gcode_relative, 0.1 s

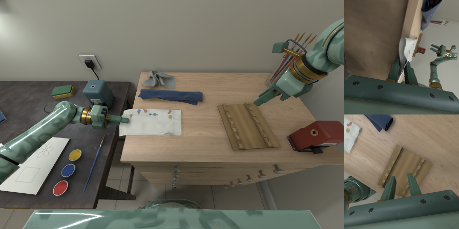R 460 -297 963, 17 19 -97, 71 -71 -1, 30. L 456 197 821, 0 -95 -31, -1 -31 95, 15. Base. Head 0 55. Camera 172 0 1282, 57 0 -82, 0 -100 0

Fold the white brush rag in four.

T2 G91 G1 X0.0 Y0.0 Z0.0 A0.0 B0.0 C0.0 S13.5
